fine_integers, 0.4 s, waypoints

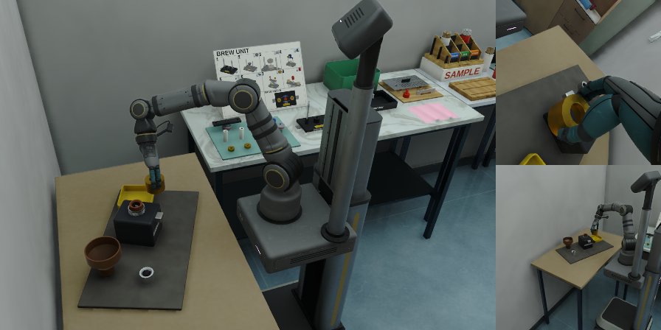R 435 -117 172, 0 0 -100, 12 99 0, 51, tips 13 8 104, 20 71 105, 5 72 105. Base. Camera 590 1037 1063, -30 -75 -59, -94 35 3
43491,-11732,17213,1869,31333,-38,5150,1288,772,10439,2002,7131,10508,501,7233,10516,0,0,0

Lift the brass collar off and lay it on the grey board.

37336,-16389,10990,9167,30027,18,3650,1385,2870,10134,1904,6202,10443,508,6125,10328,8,-3,-3
